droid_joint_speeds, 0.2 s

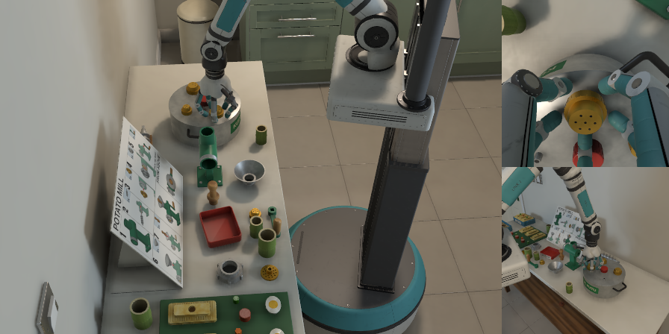R joints -2 41 115 0 24 15, 524 17 116, 0 0 -100, 98 -22 0, 57, tips 0 -36 146, 35 -11 147, 21 29 146, -22 29 147, -35 -11 146. Torso joints 835. Base. Camera 154 1493 1380, 12 -70 -71, -98 -18 1

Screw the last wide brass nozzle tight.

[-0.01, -0.01, 0.00, -0.01, 0.00, -1.99, 0.64, 0.000, 0.000, 0.000, 0.000, 0.000, 0.000, 0.000, 0.000, 0.000, 0.000, 0.000, 0.000, 0.000, 0.000, 0.000, 0.000, 0.000, 0.000, 0.00]
